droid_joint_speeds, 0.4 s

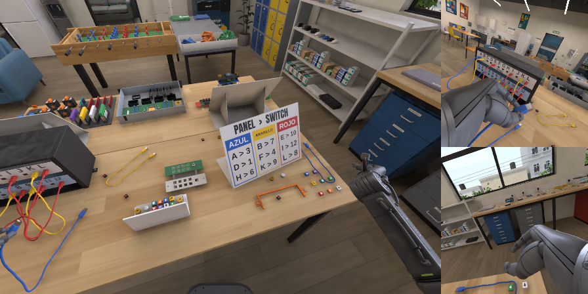R joints -7 45 2 104 -11 -62 136, 507 -512 225, 82 -6 -57, -7 -100 0, 12, tips 13 22 104, 13 57 105, 5 36 62, -8 34 56, -18 33 50. L joints -49 21 59 110 88 -34 27, 267 563 249, 78 -36 -52, -42 -91 0, 3, tips 13 -28 104, 13 -50 105, 5 -37 53, -9 -36 47, -18 -35 43. Torso joints 925. Base. Head 0 48. Camera 129 0 743, 67 0 -74, 0 -100 0

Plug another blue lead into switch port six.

[0.00, 0.00, 0.00, 0.00, 0.00, 0.00, 0.00, 0.85, 0.000, 0.000, 0.000, 0.000, 0.000, 0.000, 0.000, 0.000, 0.000, 0.000, 0.000, 0.000, 0.000, 0.000, 0.000, 0.16, -0.17, -0.37, -0.14, -0.31, 0.20, -0.20, 1.00, 0.000, 0.000, 0.000, 0.000, 0.000, 0.000, 0.000, 0.000, 0.000, 0.000, 0.000, 0.000, 0.000, 0.000, 0.000, 0.000, 0.000, 0.000, 0.000, 0.00, 0.00]
